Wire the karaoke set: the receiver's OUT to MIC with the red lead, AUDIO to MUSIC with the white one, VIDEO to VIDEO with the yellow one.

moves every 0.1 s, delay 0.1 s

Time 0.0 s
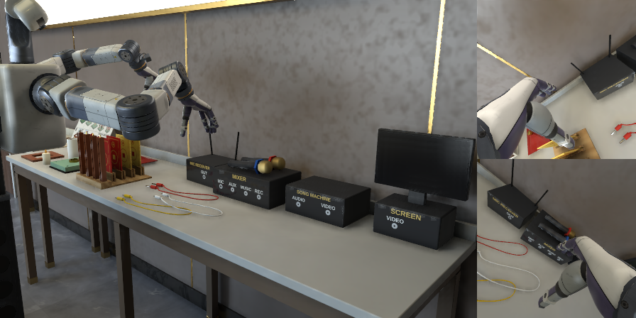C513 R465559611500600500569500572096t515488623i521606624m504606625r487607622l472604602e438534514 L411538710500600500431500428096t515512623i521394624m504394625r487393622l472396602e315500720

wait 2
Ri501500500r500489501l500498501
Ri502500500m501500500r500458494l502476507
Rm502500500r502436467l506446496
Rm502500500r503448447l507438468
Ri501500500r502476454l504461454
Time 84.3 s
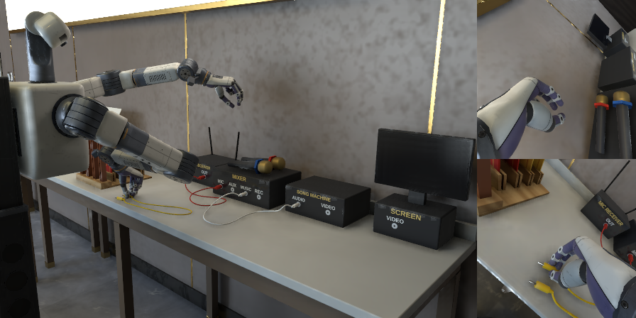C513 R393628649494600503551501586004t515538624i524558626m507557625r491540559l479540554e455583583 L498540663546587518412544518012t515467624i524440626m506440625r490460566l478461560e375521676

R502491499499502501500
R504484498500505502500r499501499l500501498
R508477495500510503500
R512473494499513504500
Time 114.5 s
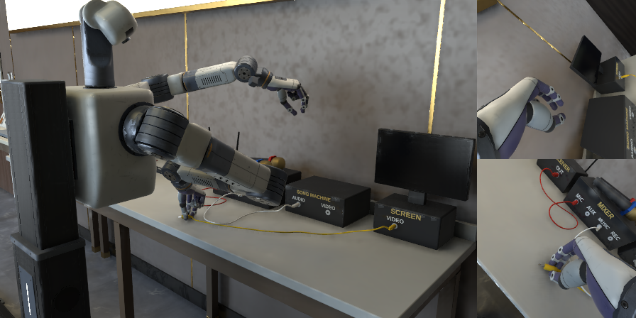C513 R458628592494600502543501590006t514537624i524557626m506558625r490540560l480539555e520581522 L551540604543589516410540515012t515467624i524440626m506440625r490460566l478461560e431523622

R500500500r500501497l500501498 L502506500
R500496500 L504511499
R502487500499505502500 L506517499
R506478499500510503500r499501499l500501499 L508520498
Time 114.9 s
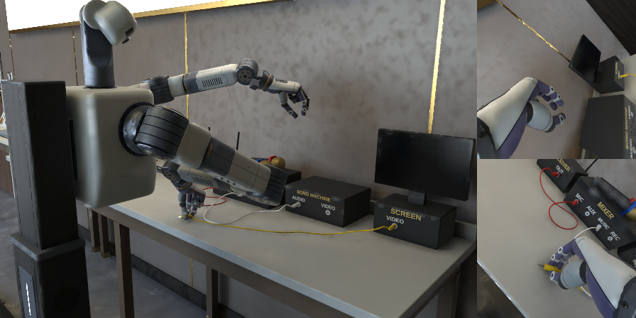C513 R458627592494600501543501590006t514537624i524557626m506558625r491541557l479540552e520580522 L552542604543589515410540515012t515467624i524440626m506440625r490460566l478461560e431524622

R511473496499515504500 L508522498
R516473495499518505500e504494500 L508523498
R522479494498519506500t503516494r500501499l500501499 L508523498
R527488493498518505500 L509523498
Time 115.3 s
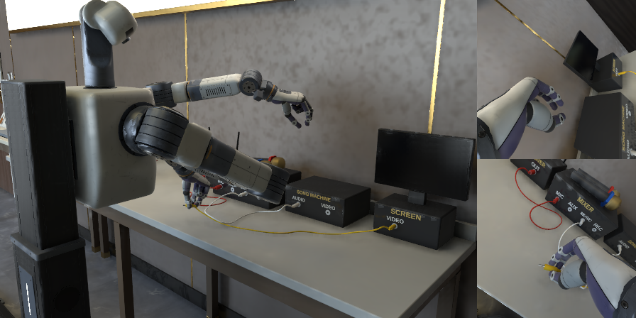C513 R463616590488599503562505579006t514537624i524557626m506558625r490542557l479541551e521579522 L556551604543589516410540515012t515467624i524440626m506440625r490460566l478461560e434529620

R533495491498519505500 L509523497
R537499490499519505500 L509523498e506508495
R539502489499519506500 L508523498e506508495
R539503489499518506500 L508521498
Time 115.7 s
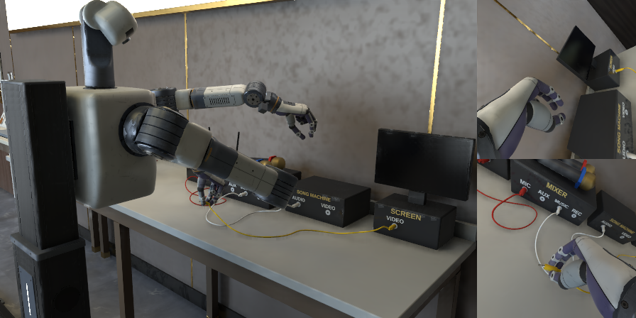C513 R478615586480598505581514557005t514537624i524557626m506558625r490543556l478542551e527580512 L560562602543589515410540515012t515467624i524440626m506440625r490460566l478461560e437534618

R539502490499518505500e511498475 L508522498
R540502490498519505500e510497476 L508523498
R539502489498519505500e509498477 L508523498
R539503489499519505500e508499477 L508523498
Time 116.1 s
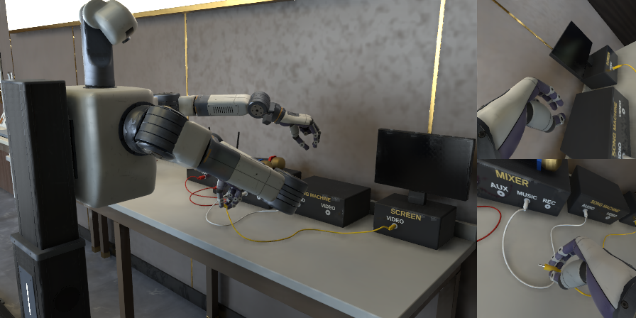C513 R494615582474596509592521533005t514537624i524557626m506558625r490543556l478542551e531580502 L563571602543589515410540515012t515467624i524440626m506440625r490460566l478461560e440539615

R539502489499519505500 L508522498
R539502489499519505500 L509522497500501500500
R540502489498519505500 L508523498
R540502489499519505500 L508523498
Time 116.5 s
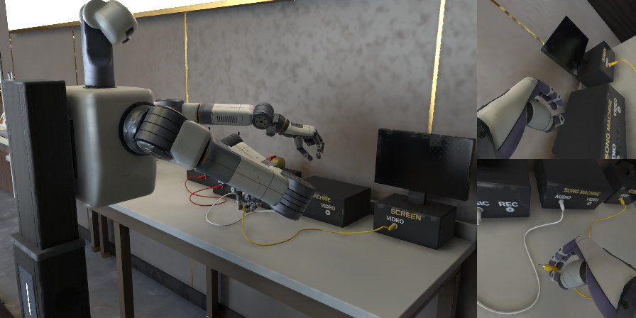C513 R510616578470594516596529507005t514537624i524557626m506558625r490543556l478542551e533579494 L566580601543589515410540516012t515467624i524440626m506440625r490460566l478461560e443544612

R539502489499518505500 L508522498
R538502489499519506500 L508522498
R538502490499518506500e505494487 L508521498
R539502489499519505500 L507521498
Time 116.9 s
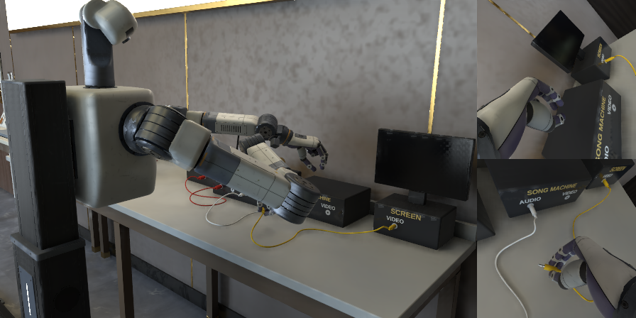C513 R526617573467592522591537482005t514537624i524557626m506558625r490543556l478542551e535578487 L569589600543589515410540516012t515467624i524440626m506440625r490460566l478461560e446549607

R539502489499519505500 L505519499
R538502489498519505500 L503516499
R538502489498518505500i498489496m500494498 L501514500
R538501490499518505500 L501513500
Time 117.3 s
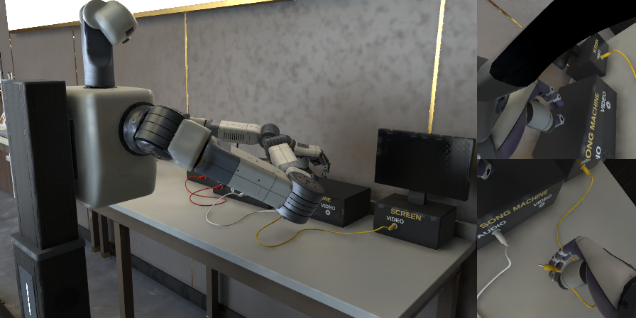C513 R540618570468590528582542461005t514537624i524557626m506558625r490543556l478542551e536577484 L571596599543589515410540516012t515467624i524440626m506440625r490460566l478461560e447552604

R538502490499519505500 L500513500
R537502491499519505500 L500513499
R531502496499516505500 L500509500
R527502500499514504500 L500507500
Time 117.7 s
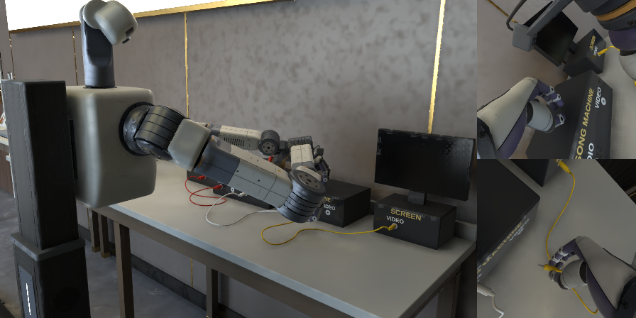C513 R556618566469588536563547439005t514537624i525557626m506558625r490543556l478542551e536576484 L571601599543589515410540516012t515467624i524440626m506440625r490460566l478461560e448556602

R523502506499512503500 L500506501
R520502511499510502500 L500506501
R517502515499508502500 L500508501
R515503515500507502500e500493521 L501510501
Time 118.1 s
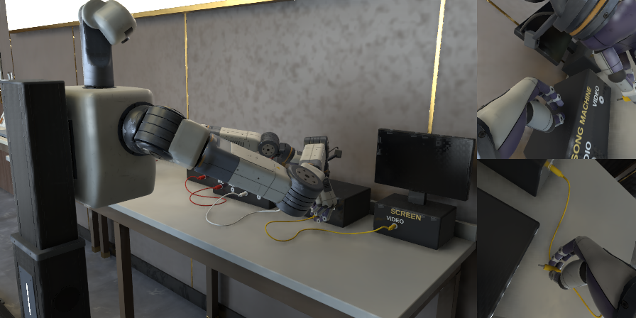C513 R565619570471587539552549430005t514537624i525557626m506558625r490543556l478542551e536574492 L571602599543589515410541516010t515465624i524440626m506440625r490460566l478461560e448557602

R510503510500505501500
R506502504
Rt504516495 Lt501504502
hold
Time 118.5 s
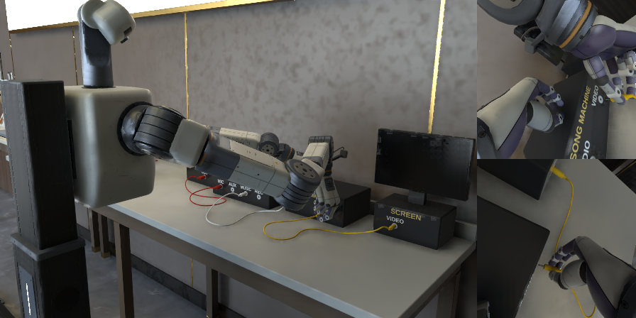C513 R567619572472587541548549427005t514537624i525557626m506558625r490543556l478542551e536573496 L570602599543589515410541516010t514464623i524440626m506440625r490460566l478461560e448557602

hold
Lt502505502
hold
R503503501 Lt502506502
R504504501 Lt503506502
R504504501 Lt503507502
